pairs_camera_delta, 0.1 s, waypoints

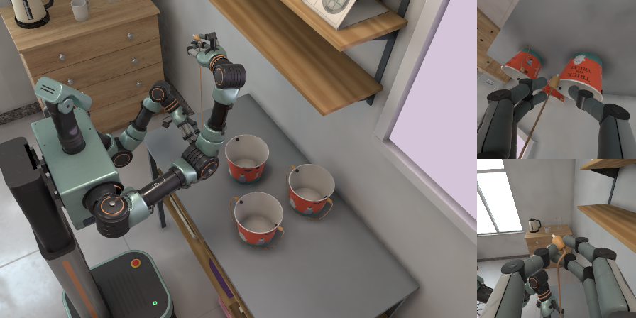R -129 -369 1439, -45 -58 68, 89 -33 31, 0, tips 0 -6 144, 12 17 149, -12 -2 142. L -162 -81 1799, 58 75 33, 15 -49 86, 30, tips 0 26 144, 12 -21 145, -12 -21 145. Base. Camera 1576, 4 -63 -77

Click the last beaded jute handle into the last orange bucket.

R: position x=+0 y=-1 z=+1 rotation rx=+0.3 ry=+0.6 rz=-0.2 thumb thumb_x=+0 thumb_y=+12 thumb_z=-6 index index_x=+0 index_y=-20 index_z=-8 middle middle_x=+0 middle_y=+0 middle_z=+0 | L: position x=+6 y=+6 z=+1 grip=+7 thumb thumb_x=+0 thumb_y=+2 thumb_z=+1 index index_x=+0 index_y=-4 index_z=+1 middle middle_x=+0 middle_y=-4 middle_z=+1 | base forward=+0 left=+0 turn_left=+0.0
